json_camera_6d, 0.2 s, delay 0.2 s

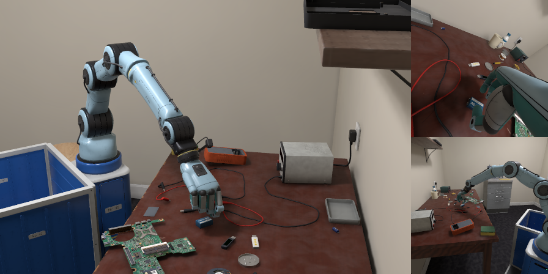R 4 227 1453, 0 94 35, 56 29 -77, 21, tips 20 29 128, 20 83 129, 8 52 89, -12 48 79, -26 47 71. Camera 769, 0 -93 -36
{"arm": {"position": [0.004, 0.227, 1.453], "rotation": [0.829, -0.196, 0.525, 0.560, 0.293, -0.775], "gripper": 0.021, "thumb": [0.020, 0.029, 0.128], "index": [0.020, 0.083, 0.129], "middle": [0.008, 0.052, 0.089], "ring": [-0.012, 0.048, 0.079], "little": [-0.026, 0.047, 0.071]}}

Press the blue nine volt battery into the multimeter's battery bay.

{"arm": {"position": [0.005, 0.229, 1.455], "rotation": [0.828, -0.196, 0.525, 0.560, 0.294, -0.774], "gripper": 0.021, "thumb": [0.020, 0.029, 0.128], "index": [0.020, 0.083, 0.129], "middle": [0.008, 0.052, 0.088], "ring": [-0.011, 0.048, 0.079], "little": [-0.026, 0.047, 0.071]}}
